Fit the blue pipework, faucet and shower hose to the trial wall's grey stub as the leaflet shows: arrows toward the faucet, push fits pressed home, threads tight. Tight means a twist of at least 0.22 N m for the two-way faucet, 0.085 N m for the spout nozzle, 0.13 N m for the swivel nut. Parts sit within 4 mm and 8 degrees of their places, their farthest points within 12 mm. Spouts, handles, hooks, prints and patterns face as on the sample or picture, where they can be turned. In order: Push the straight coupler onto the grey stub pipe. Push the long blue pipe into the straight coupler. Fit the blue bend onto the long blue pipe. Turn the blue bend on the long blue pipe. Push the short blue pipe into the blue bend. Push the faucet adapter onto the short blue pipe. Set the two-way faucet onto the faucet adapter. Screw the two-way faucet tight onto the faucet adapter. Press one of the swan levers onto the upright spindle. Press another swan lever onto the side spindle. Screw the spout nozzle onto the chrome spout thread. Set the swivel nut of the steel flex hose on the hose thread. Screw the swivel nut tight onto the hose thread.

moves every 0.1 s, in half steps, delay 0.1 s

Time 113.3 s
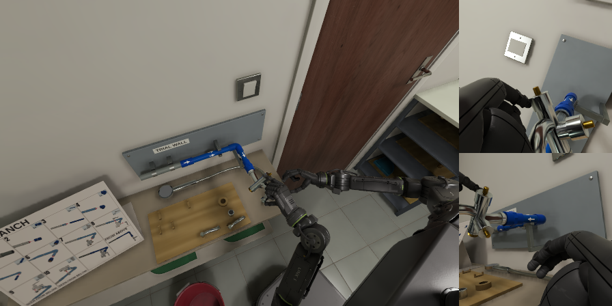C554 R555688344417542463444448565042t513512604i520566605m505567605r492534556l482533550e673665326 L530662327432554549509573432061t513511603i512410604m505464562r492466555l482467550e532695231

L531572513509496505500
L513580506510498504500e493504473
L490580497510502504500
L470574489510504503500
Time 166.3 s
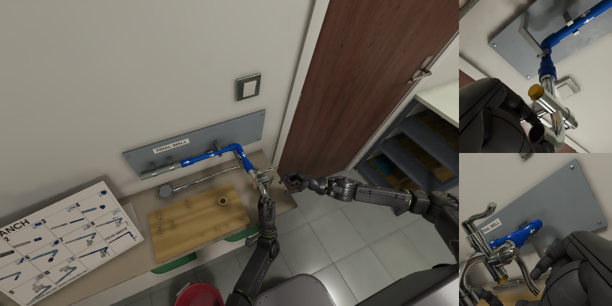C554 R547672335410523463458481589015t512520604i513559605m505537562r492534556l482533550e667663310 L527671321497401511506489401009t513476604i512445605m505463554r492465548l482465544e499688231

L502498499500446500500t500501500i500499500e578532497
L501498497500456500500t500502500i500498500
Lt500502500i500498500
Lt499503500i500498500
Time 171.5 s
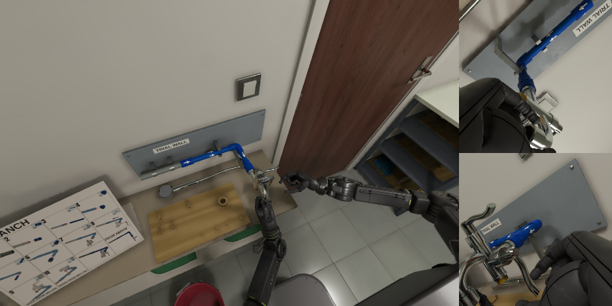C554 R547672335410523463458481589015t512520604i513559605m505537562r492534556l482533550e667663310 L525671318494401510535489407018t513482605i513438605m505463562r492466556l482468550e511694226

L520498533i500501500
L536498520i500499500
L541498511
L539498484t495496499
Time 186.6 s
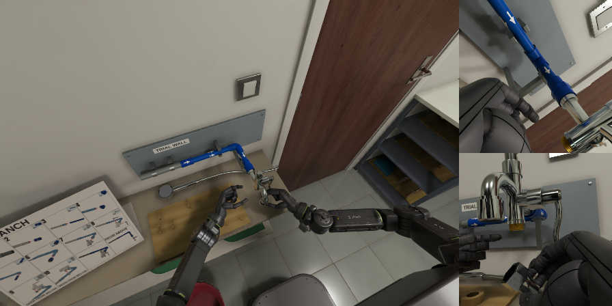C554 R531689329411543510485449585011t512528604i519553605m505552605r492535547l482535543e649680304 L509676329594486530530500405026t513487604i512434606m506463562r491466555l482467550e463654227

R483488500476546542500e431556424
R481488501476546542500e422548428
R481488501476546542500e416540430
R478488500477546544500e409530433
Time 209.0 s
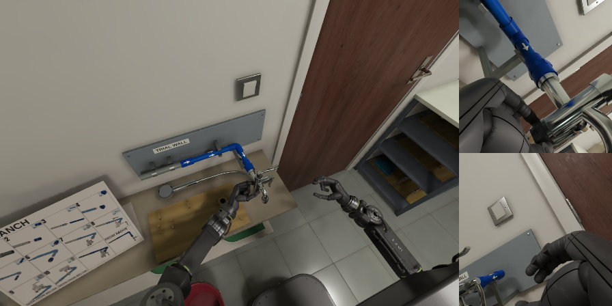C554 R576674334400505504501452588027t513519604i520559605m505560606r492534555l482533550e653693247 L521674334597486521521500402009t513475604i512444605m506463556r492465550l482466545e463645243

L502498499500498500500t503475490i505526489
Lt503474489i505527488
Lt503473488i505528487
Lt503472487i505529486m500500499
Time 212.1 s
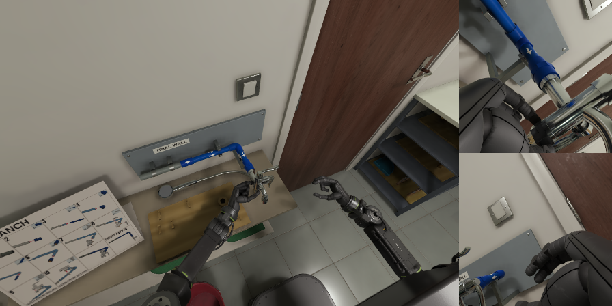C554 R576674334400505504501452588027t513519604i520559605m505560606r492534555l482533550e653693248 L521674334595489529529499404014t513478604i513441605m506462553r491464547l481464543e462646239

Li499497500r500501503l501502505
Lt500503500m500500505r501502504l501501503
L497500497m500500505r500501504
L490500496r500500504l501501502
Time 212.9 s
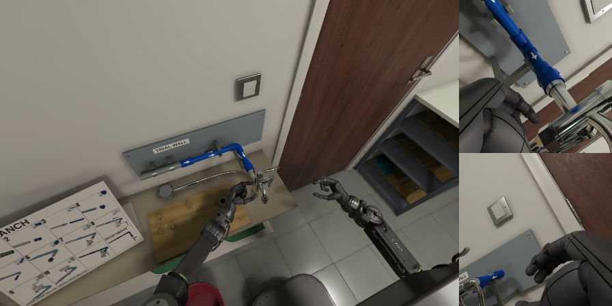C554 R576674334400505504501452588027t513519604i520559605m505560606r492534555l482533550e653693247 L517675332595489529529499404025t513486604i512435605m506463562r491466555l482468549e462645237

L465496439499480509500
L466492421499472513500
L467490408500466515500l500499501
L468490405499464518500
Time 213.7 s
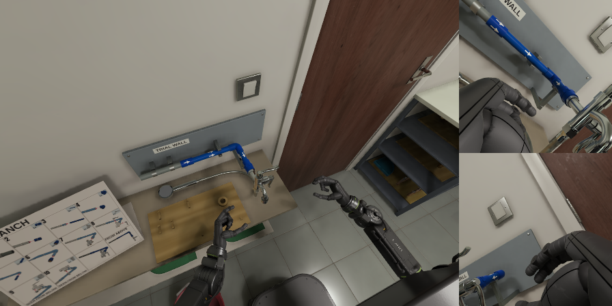C554 R576674334400505504501452588027t513519604i520559605m505560606r492534555l482533550e653693248 L504673305579505561561505421040t513497604i512424605m506463562r491466556l482467550e458638205

L481494430499474513500
L487496451499482509500
L494496474501490504500
L498498490
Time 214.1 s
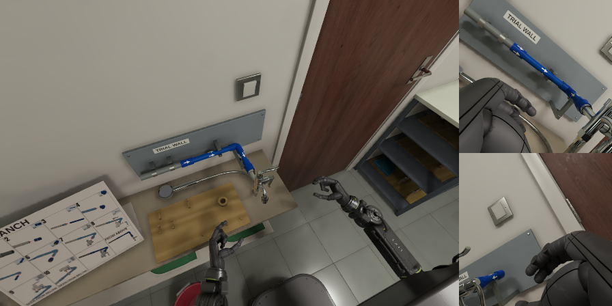C554 R576674334400505504501452588027t513519604i520559605m505560606r492534555l482533550e653693248 L500672294569511572571510431040t513497604i512424605m506463562r491466556l482467550e459630194

hold
L502500499500500500500
hold
hold
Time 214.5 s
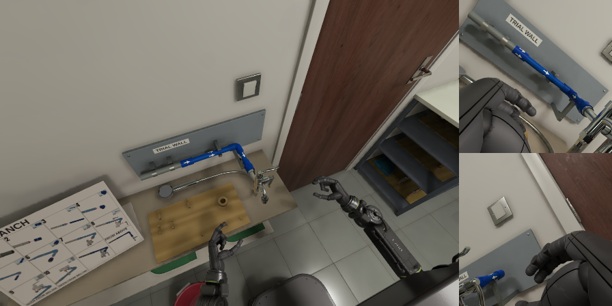C554 R576674334400505504501452588027t513519604i520559605m505560606r492534555l482533550e653693248 L499672294568511573572510431040t513497604i512424605m506463562r491466556l482467550e459629194

L502498499
hold
hold
hold
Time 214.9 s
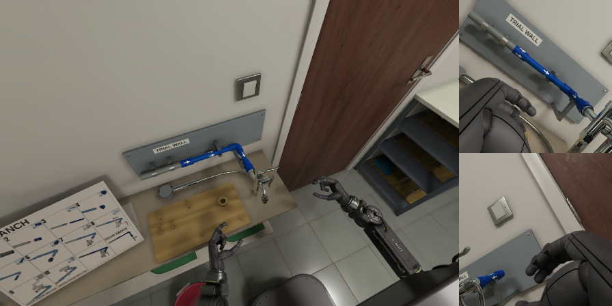C554 R576674334400505504501452588027t513519604i520559605m505560606r492534555l482533550e653693248 L499672294568511573572510431040t513497604i512424605m506463562r491466556l482467550e459629194

hold
hold
hold
hold
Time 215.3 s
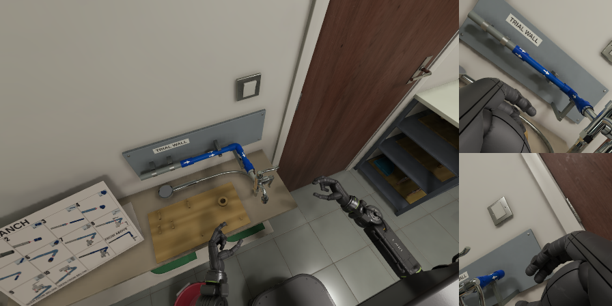C554 R576674334400505504501452588027t513519604i520559605m505560606r492534555l482533550e653693248 L499672294568511573572510431040t513497604i512424605m506463562r491466556l482467550e459629194

done
